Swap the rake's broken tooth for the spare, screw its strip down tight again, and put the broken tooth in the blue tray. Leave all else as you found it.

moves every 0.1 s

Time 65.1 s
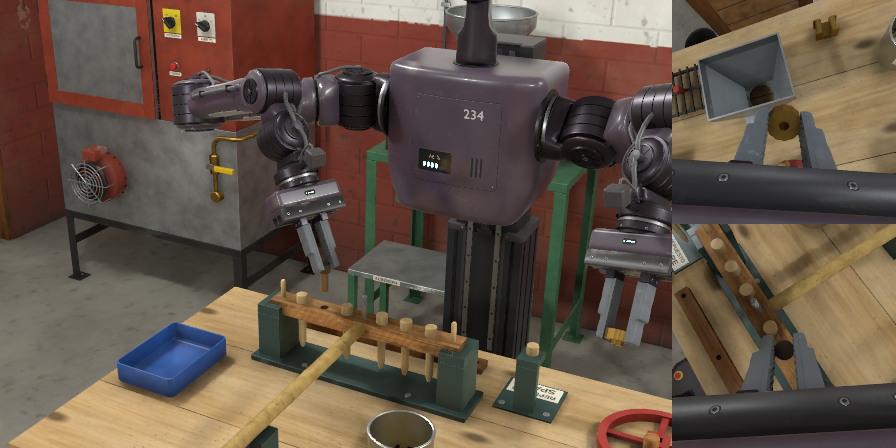C523 R499649564531582452416500445016e439610658 L587636488473582450433522571027e663591568

R497492497500501500500
R492484494500502500500e500488498
R483487494498508500500e500487506
R475494496496514500500e497495516
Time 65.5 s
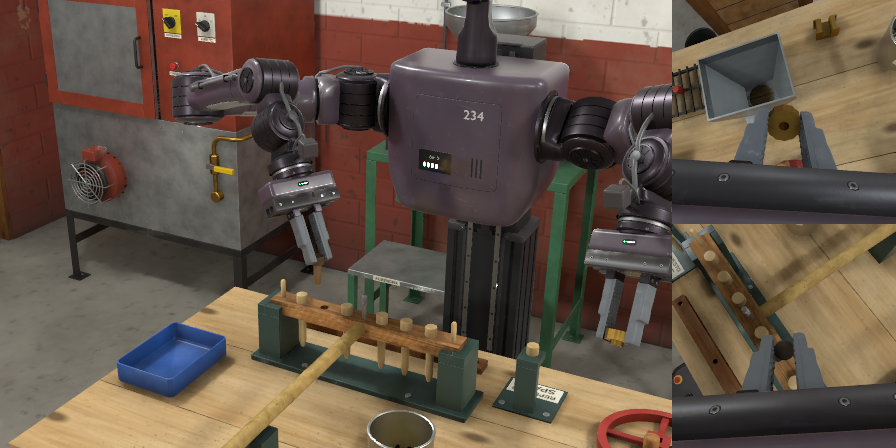C523 R495645562528581449413499450016e439606658 L587637488473582450433522571027e663591568

R472499499495516500500
R472502501495516500500
R472504501495517500500
R472504501495517500500
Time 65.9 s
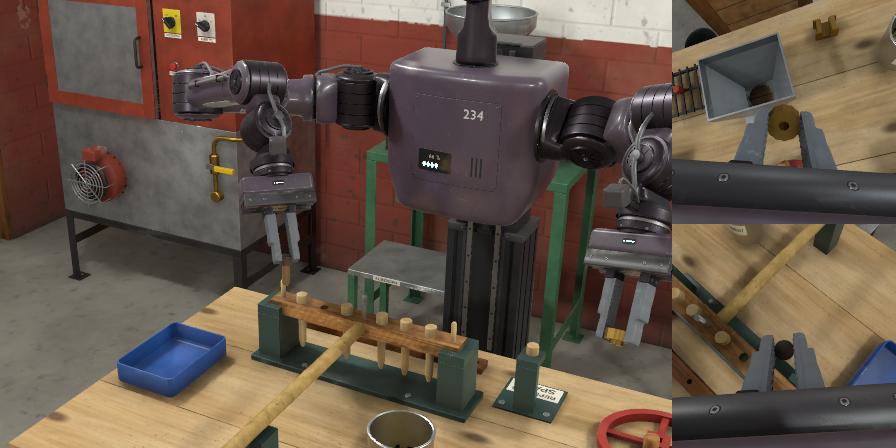C523 R484645561517578439405497470016e438608667 L587636488473582450433522571027e663591568

R472503501496517501500
R471504501496517501500
R471504501495517500500
R472504502495517500500
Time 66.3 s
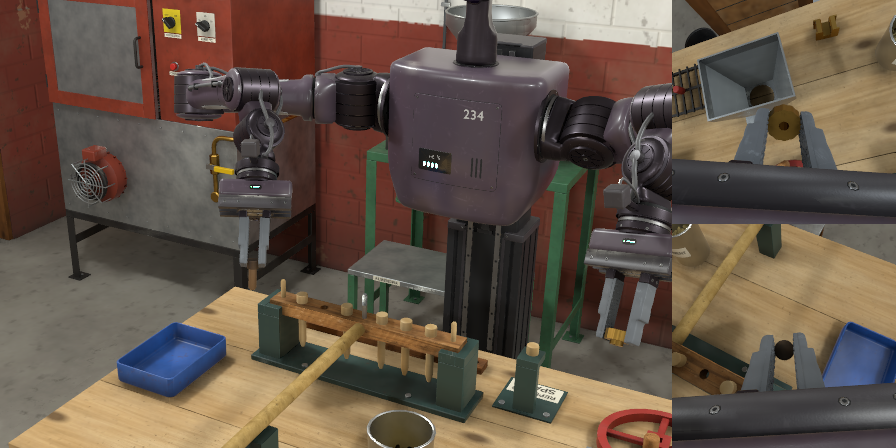C523 R470646561497573431400496500016e438609672 L587636488473582450433522571027e663591568

R472506502496516500500
R471508502496516501500
R469511502495517501500
R469514502495517500500
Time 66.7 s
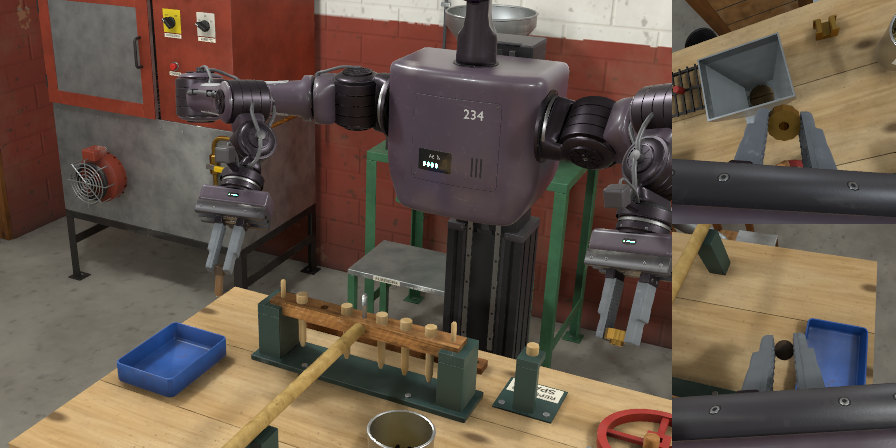C523 R458649562481569430403496522016e438611676 L587636488473582450433522571027e663591568

R468518502495517500500
R468522502496516500500
R470523502496515500500
R474522502496513501500
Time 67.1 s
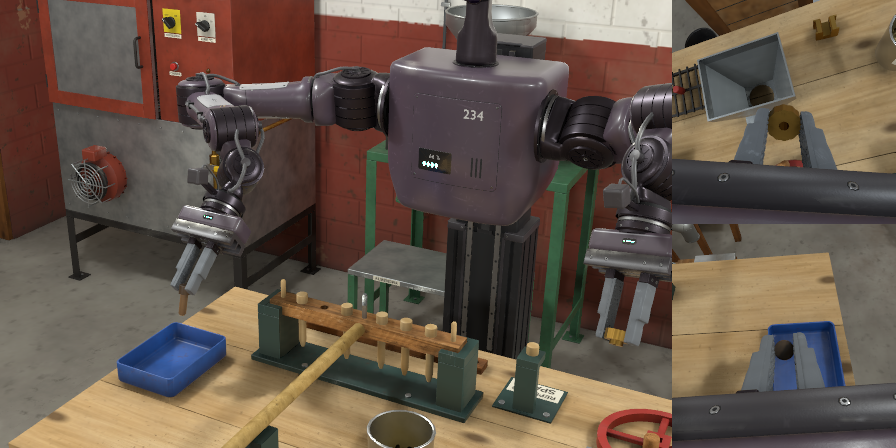C523 R444657562464564432411499546016e438615678 L587636488473582450433522571027e663591568

R481518502497509501500
R488512501499505500500
R494506501500503500500
R499502501
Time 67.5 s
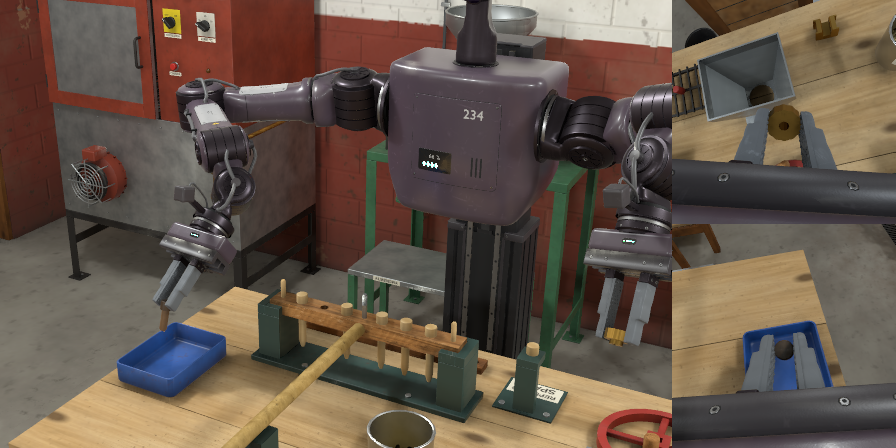C523 R436664562455562436418500557016e438617678 L587636488473582450433522571027e663591568

hold
hold
R500507501
R500516500
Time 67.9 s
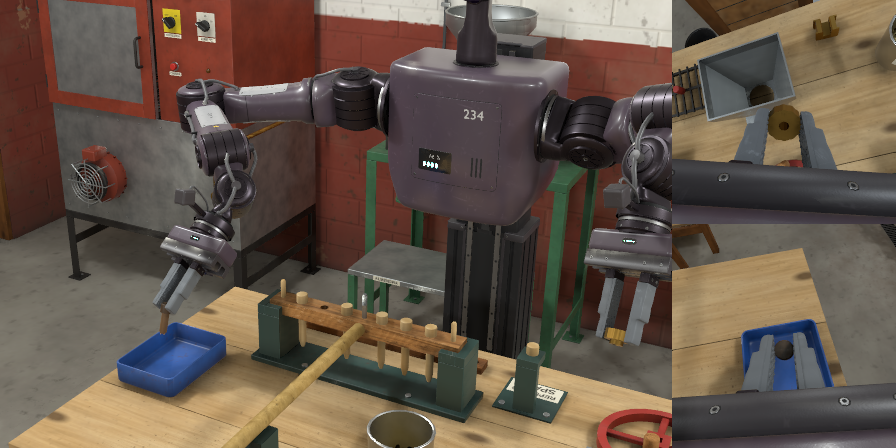C523 R436666562455562436418500558016e438617678 L587636488473582450433522571027e663591568

R501525500499499500500
R501529501
R500527502
R501521501
